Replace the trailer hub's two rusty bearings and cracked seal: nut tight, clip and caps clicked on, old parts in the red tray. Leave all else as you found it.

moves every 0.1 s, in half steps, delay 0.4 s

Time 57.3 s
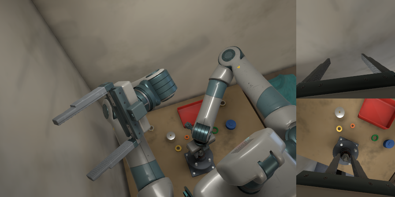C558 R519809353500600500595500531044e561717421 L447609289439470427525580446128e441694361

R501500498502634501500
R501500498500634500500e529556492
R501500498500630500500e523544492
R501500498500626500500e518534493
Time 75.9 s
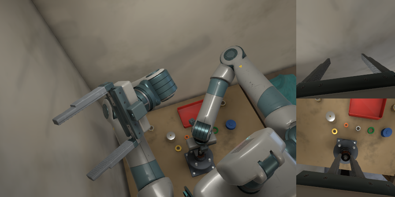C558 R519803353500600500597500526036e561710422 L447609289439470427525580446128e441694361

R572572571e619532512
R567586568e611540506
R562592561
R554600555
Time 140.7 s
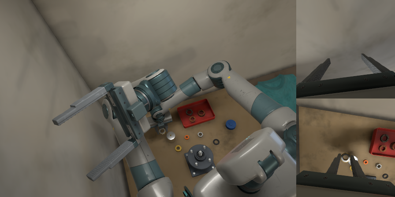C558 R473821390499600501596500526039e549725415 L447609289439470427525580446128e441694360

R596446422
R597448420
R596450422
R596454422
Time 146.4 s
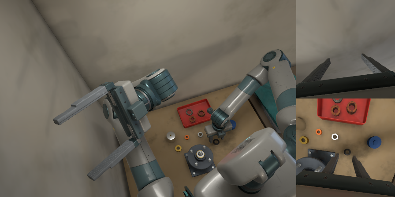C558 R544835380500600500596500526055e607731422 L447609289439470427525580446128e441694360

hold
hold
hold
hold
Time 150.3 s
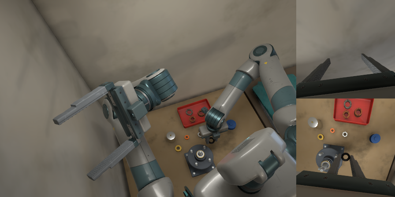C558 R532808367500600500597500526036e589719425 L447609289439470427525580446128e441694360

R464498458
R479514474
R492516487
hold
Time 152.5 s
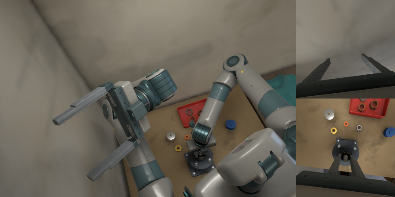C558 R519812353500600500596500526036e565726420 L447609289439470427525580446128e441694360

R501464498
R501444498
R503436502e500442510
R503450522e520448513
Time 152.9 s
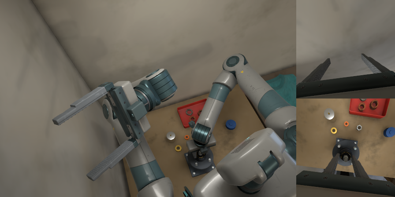C558 R519812352500600500596500526051e565726420 L447609289439470427525580446128e441694360

R507482550e552466517
R510520580e581490518
R514550601e595506516
R516570609e592514511
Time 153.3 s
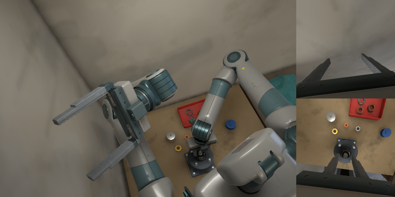C558 R519803354500600500596500526051e565718422 L447609289439470427525580446128e441694360

R514582608
R512592601
R512598594
R510598580
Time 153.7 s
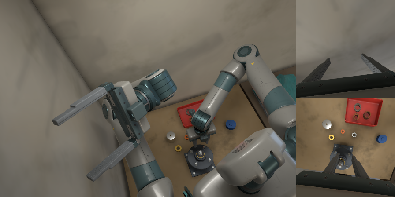C558 R521809369500600499596500526051e580718425 L447609289439470427525580446128e441694360

R509594564
R505580544
R504562525
R501540508
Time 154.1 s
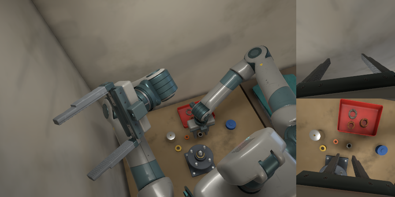C558 R523826386500600499596500526051e590724424 L447609289439470427525580446128e441694360

hold
R500506497
hold
R500498500
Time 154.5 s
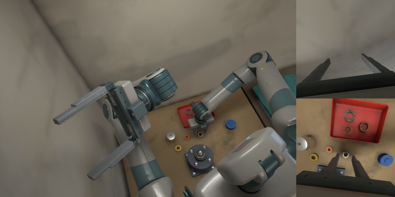C558 R523838393500600499596500526051e592731423 L447609289439470427525580446128e441694360

hold
R501506498500500500496
R500520497
R501532496
R500534497
R500526497502500501500e491514496
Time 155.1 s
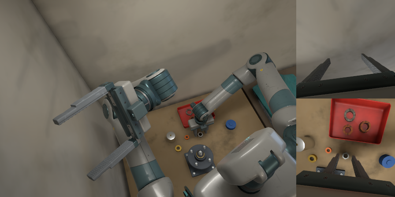C558 R523839393500600500596500526051e592731423 L447609289439470427525580446128e441694360

R500514497
hold
hold
hold
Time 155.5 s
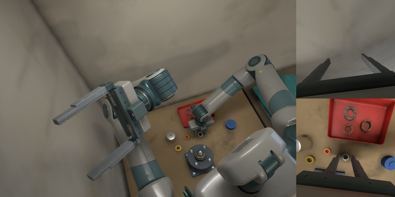C558 R523844393500600500596500526047e591735422 L447609289439470427525580446128e441694360

R501498498500500500460
R501498498500500500460
R501498498500500500464
hold
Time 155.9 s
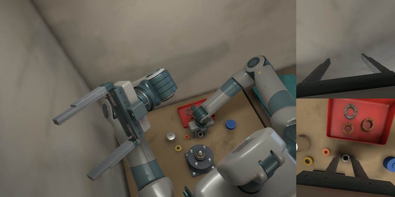C558 R523846392500600500596500526047e591735422 L447609289439470427525580446128e441694360

R500488497
R500470497
R498442493500496500500
R499416484500488500500
R496398469500476500500
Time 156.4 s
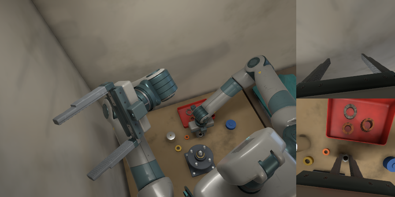C558 R523845393500600500596500526027e591735422 L447609289439470427525580446128e441694360

R495390454501462498500
R493392440500450497500e465424514
R492396427500438497500e450422510
R491404418500430497500
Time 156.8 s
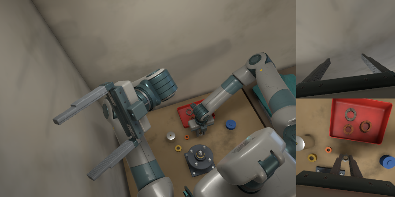C558 R523835391499600500595501530027e592727424 L447609289439470427525580446128e441694360

R490412410498424499500
R489420404498420499500
R490428400498416499500
R490442403500418500500e408452483
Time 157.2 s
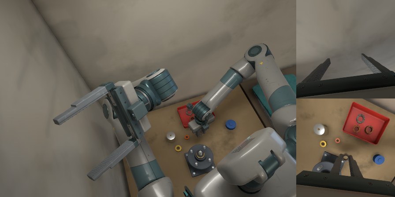C558 R522817381500600500581500558027e584714426 L447609289439470427525580446128e441694360

R490458413500424500500e411462478
R493478430500440500500e429478482
R494496451498458499500
R497506470500476500500
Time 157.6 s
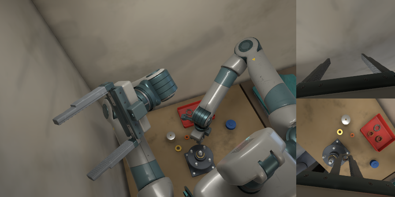C558 R520803365500600500545500589027e570705424 L447609289439470427525580446128e441694360

hold
R502504494
hold
hold
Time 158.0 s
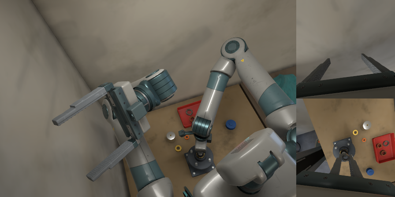C558 R519800354500600500512500599027e558703421 L447609289439470427525580446128e441694360

hold
hold
hold
hold
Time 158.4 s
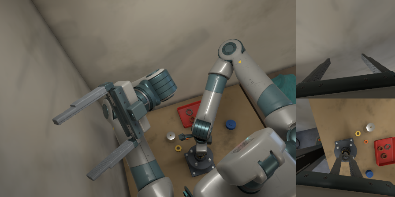C558 R519801353500600500509500600027e558703421 L447609289439470427525580446128e441694360

R503500500
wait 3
R501508496
R501518496
R500530497
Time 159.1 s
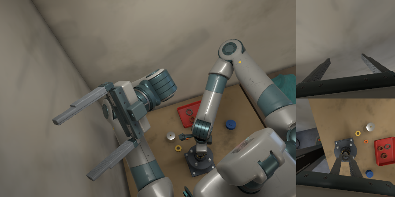C558 R519801353500600500509500600027e558703421 L447609289439470427525580446128e441694360

R500536500500500500500
R501534498
R501526498
R501514498
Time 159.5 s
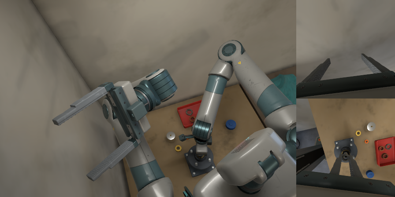C558 R519804353500600500509500600027e558706421 L447609289439470427525580446128e441694360

R500506497
hold
hold
hold
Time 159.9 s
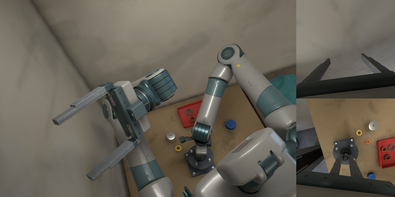C558 R519809353500600500509500600027e558710421 L447609289439470427525580446128e441694360

R501502498500546500500
R501502498500592500500e525542504
R501502498500626500500
R501502498500634500500
R501502498500638500500
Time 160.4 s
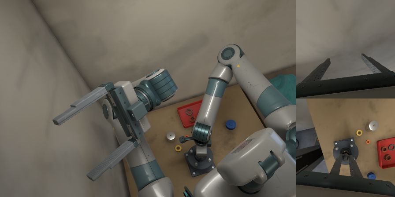C558 R519809353500600500510500600027e559711421 L447609289439470427525580446128e441694360

R501502498500638500500e532562497
R501502498500638500500
R501502498500638500500
R501502498500638500500
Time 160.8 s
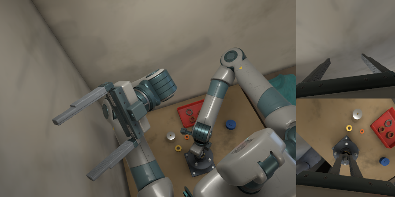C558 R519809353500600500572500569027e564722421 L447609289439470427525580446128e441694360

R501502498500638500500e530560490
R501502498500638500500
R501502498500638500500
R501502498500640500500
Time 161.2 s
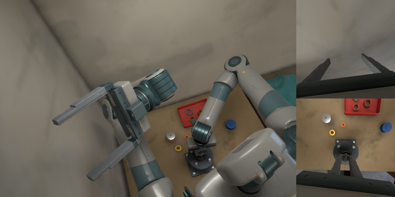C558 R519809353500600500600500494027e568732420 L447609289439470427525580446128e441694360

R501502498500640500500
R503502500500638500500e527560478
R504502498500638500500
R502500497500638500500
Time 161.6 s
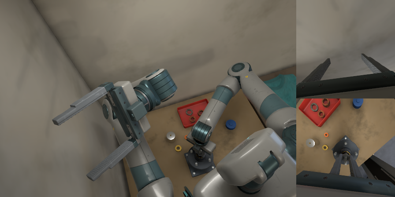C558 R518809353500600500564500423027e573743417 L447609289439470427525580446128e441694360

R502500497500638500500
R502500497500638500500
R502500497500638500500e521560466
R502500497500638500500
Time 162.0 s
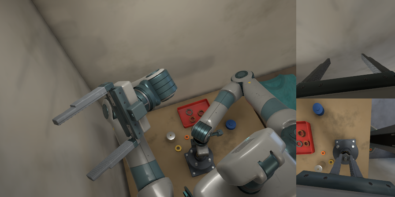C558 R518809353500600500487500401027e576753413 L447609289439470427525580446128e441694360

R502500497500632500500
R502500497500594500500
hold
R502500497500516500500
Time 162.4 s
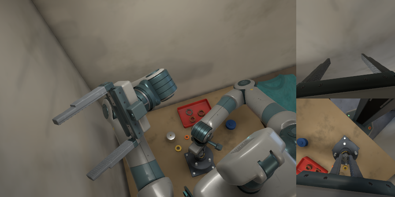C558 R518809353500600500419500442027e579764407 L447609289439470427525580446128e441694360

hold
hold
R502500497500500500517
hold
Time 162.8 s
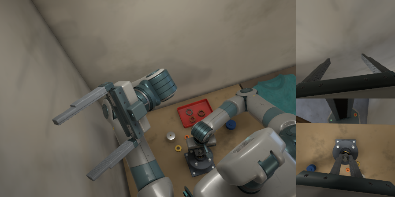C558 R519809353500600500401500489027e580770402 L447609289439470427525580446128e441694360

hold
hold
R500498500500492500500
R501498498500456500500
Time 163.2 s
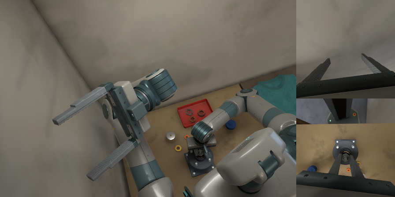C558 R519809353500600500401500489044e581770402 L447609289439470427525580446128e441694360

R500498497500412500500
R500498497500382500500
R500498497500370500500e486434545
R501498498500368500500
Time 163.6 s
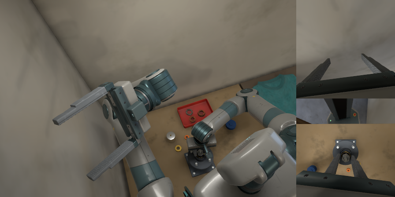C558 R519809353500600500402500482044e581769403 L447609289439470427525580446128e441694360

R501498498500366500500
R501498498500366500500
R501498498498366499500
R500498497498366499500e484434531
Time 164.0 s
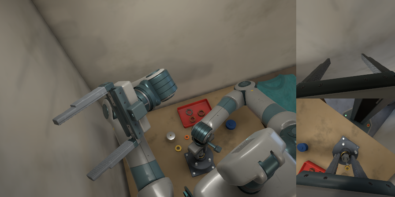C558 R519809353500600500439500421044e578759410 L447609289439470427525580446128e441694360

R500498497498366499500
R500498497500366500500
R501498498500366500500
R501498498500366500500
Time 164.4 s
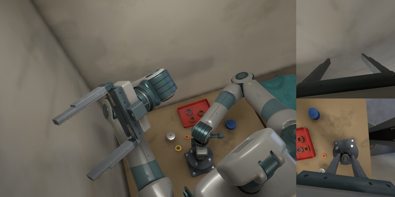C558 R519809353500600500515500401044e575748415 L447609289439470427525580446128e441694360

R501498498498366499500e481434518
R501498498498366499500
R501498498498366499500
R500498497500366500500
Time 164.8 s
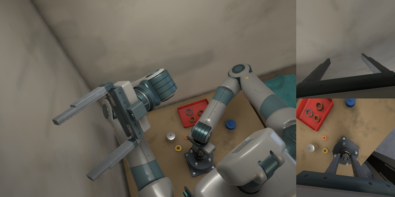C558 R519809353500600501582500443044e571738418 L447609289439470427525580446128e441694360

R500498497500366500500e476436509
R500498497500366500500
R501498498500366500500
R501500498498368499500
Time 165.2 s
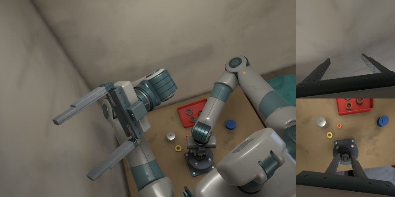C558 R519809353500600500598500519044e566727420 L447609289439470427525580446128e441694360

R501498498498368499500
R501498498500366500500e466432495
R501498498500366500500
R501498498500366500500
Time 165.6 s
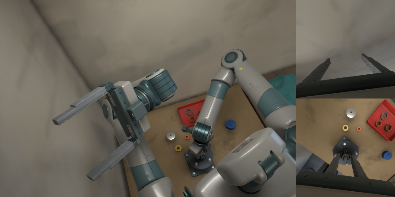C558 R519809353500600500554500584044e561717421 L447609289439470427525580446128e441694360

R501498498500374500500
R501498498500410500500
hold
hold
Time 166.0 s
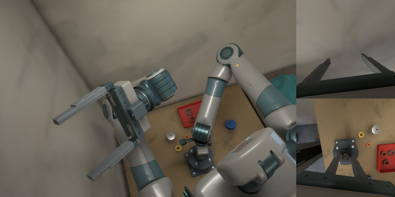C558 R519809353500600500477500597044e555706420 L447609289439470427525580446128e441694360

hold
hold
R501500496500500500460
R501500496500500500460
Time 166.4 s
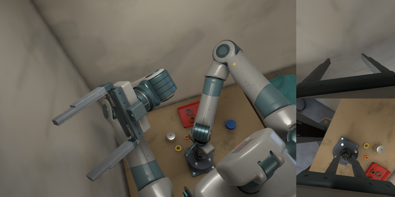C558 R519809353500600500441500581044e552701419 L447609289439470427525580446128e441694360

R500498497500500500467
hold
R500498497500508500500
R500498497500544500500
R500498497500588500500
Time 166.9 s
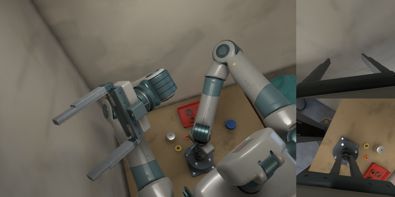C558 R519809353500600500441500581027e552701419 L447609289439470427525580446128e441694360

R500498497500618500500e536554512
R501500498500632500500
R501500498500634500500
R501500498500636500500e536560505
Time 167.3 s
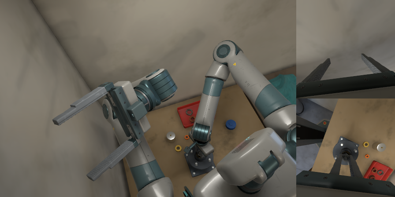C558 R519809353500600500460500592027e554704419 L447609289439470427525580446128e441694360

R501500498500634500500
R501500498500634500500
R501500498500634500500
R501500498500634500500
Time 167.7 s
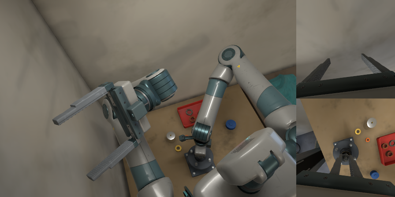C558 R519809353500600500537500593027e560715421 L447609289439470427525580446128e441694360

R501500498500634500500e529556494
R501500498500634500500
R501500498500634500500
R501500498500634500500
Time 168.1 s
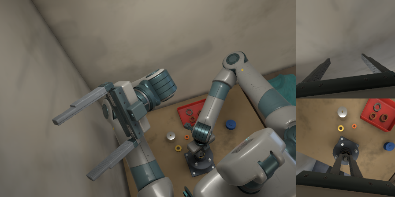C558 R519809353500600500593500537027e566726421 L447609289439470427525580446128e441694360

R501500498500634500500
R501500498500634500500e525554486
R501500498500634500500
R501500498500634500500
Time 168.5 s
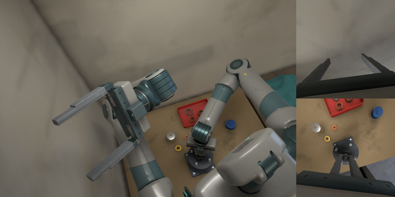C558 R518809353500600500591500459027e570736419 L447609289439470427525580446128e441694360

R501500498500634500500
R502500497500634500500
R502500497500634500500e521556476
R502500497500634500500
